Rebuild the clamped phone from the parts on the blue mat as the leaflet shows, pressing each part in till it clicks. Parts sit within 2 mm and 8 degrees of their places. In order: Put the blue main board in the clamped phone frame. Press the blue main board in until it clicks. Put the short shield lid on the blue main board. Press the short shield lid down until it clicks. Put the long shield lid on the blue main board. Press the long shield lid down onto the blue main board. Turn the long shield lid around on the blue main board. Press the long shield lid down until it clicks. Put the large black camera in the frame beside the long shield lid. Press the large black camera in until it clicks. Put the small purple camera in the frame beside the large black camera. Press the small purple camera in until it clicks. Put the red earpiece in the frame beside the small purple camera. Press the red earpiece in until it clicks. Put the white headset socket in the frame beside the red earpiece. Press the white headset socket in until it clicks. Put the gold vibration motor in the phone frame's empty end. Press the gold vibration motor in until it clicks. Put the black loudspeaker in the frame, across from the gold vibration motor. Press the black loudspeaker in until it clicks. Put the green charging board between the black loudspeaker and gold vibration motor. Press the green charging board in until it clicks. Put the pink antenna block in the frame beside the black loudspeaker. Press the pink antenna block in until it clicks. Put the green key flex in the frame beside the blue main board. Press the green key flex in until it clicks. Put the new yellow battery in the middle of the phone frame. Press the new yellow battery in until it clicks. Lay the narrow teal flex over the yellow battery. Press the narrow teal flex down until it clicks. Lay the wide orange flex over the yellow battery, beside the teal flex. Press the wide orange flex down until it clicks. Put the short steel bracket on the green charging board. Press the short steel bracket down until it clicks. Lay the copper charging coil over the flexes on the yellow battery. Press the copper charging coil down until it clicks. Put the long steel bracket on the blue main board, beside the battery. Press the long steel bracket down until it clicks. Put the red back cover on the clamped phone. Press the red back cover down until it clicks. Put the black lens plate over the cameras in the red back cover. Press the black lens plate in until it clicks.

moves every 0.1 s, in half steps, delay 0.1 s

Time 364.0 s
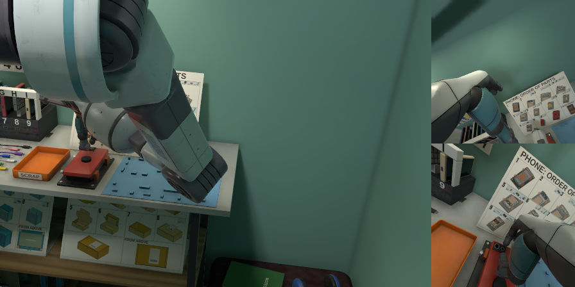C526 R410668578500600499521501598009t524537633i526579635m509555593e494629479 L411554591501600500497500400119t522514652i530370654m506370654e316555529

R494512486
R497512495498500499500
R500512500
R500514500
R500518500e502500499
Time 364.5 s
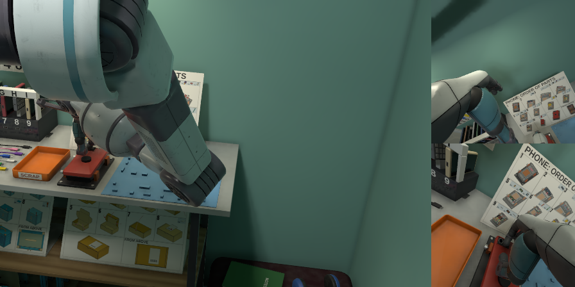C526 R409671575500600497521503598009t524537633i526578634m509555593e493630477 L411554591501600500497500400119t522514652i530370654m506370654e316555529

R501522498i500501501e502500499
R501522498i499502502
R499518496i499502503
R499508496i499503504
R499496496i499503505
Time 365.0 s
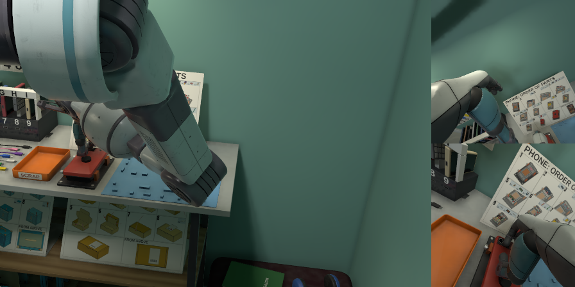C526 R409672575499600498521502598009t524537633i526578633m509555593e493630477 L411554591500600500497500400119t522514652i530370654m506370654e316555529

R501486498498500499500
R504478499502500499500
R507478498
R507484496502500499500i500499498
R507492498502500499500
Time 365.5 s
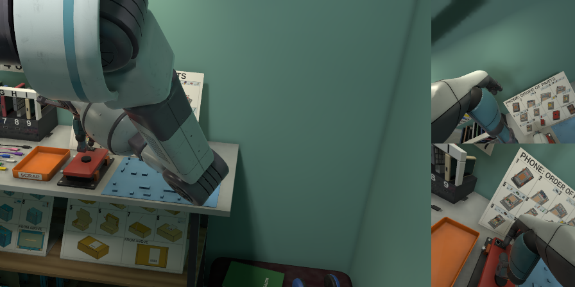C526 R411667574500600500521500598010t524537633i526580637m509555593e495630477 L411553591501600500497500400119t522514652i530370654m506370654e316555529

hold
hold
hold
hold
R500488500t500498500i500502500
R500474500t500494500i499505500
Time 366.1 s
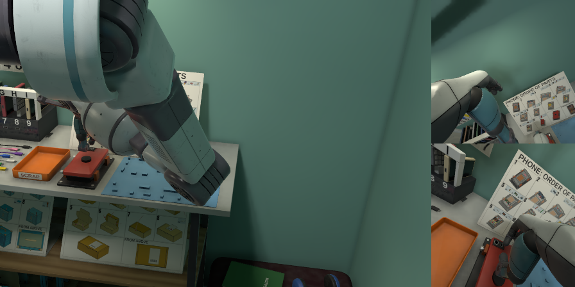C526 R411667575500600500521500598009t524537633i526580636m509555593e495630477 L411554591501600500497500400119t522514652i530370654m506370654e316555529

R500460500t500491500i499508499e504488516
R501450498t500489500i499510499e505486518
R500434500t499489505i498511504e502482521
R500420500t496489511i497510510e498480527
R500410500t496490514i497507513e496476532
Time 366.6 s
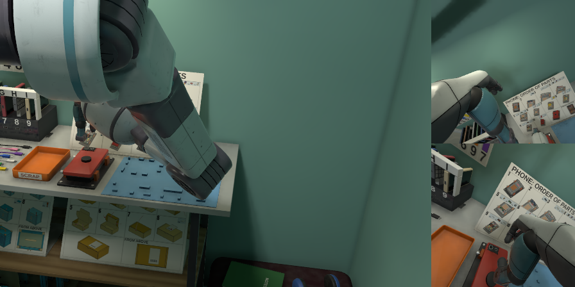C526 R411652575500600501521499598030t524523636i524593638m509555593e496625482 L411553591501600500497500400119t522514652i530370654m506370654e316555529

R501406496t498491514i498508514e498474535
R508402488t502490510i499506509e503474530
R517414472t502490505i500510505e511478518
R533448445t502490501i500512501e533494489
R547478422498500501500t502488500i500514501e551508463
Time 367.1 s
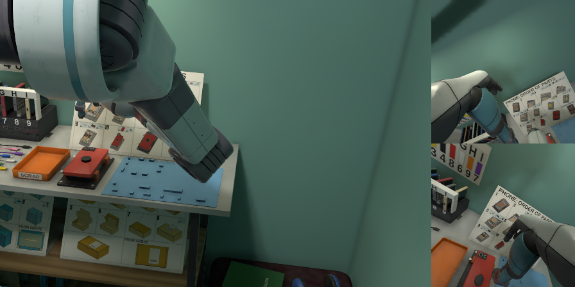C526 R414628570500600501521499598054t522507653i521608654m509555593e500620487 L411554592501600500497500400119t522514652i530370654m506370654e316555529

R555496410t502487500i500512500e560514447
R555500408t498488500i500510500e561512443
R555502410e560506441
R551504413e558504440
R547502420e553500443
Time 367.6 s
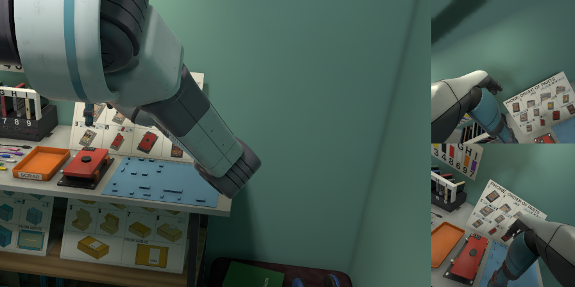C526 R427627548499600501521499598079t522491653i521625654m509555593e513623474 L411554591501600500497500400119t522514652i530370654m506370654e316555529

R540502429
R535504442496500499500
R529504452
R521502467
R513502477
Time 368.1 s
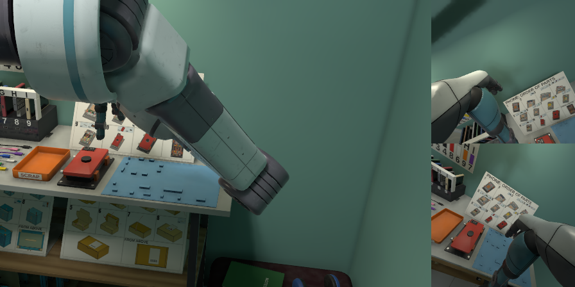C526 R438627530499600500521500598079t521490653i521624654m509555593e526623459 L411554591501600500497500400119t522514652i530370654m506370654e316555529

R506502487
hold
R500500500
hold
hold
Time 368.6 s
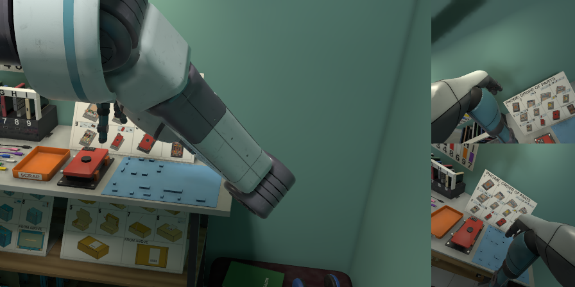C526 R439627527500600499521501598079t521490653i521624654m509555593e527623458 L411554591501600500497500400119t522514652i530370654m506370654e316555529

hold
hold
hold
hold
hold
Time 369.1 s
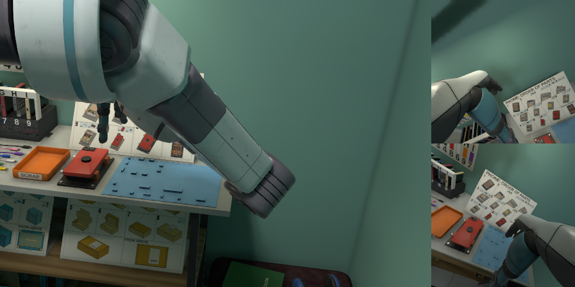C526 R439627527500600499521501598079t521490653i521624654m509555593e527623458 L411554591501600500497500400119t522514652i530370654m506370654e316555529

done
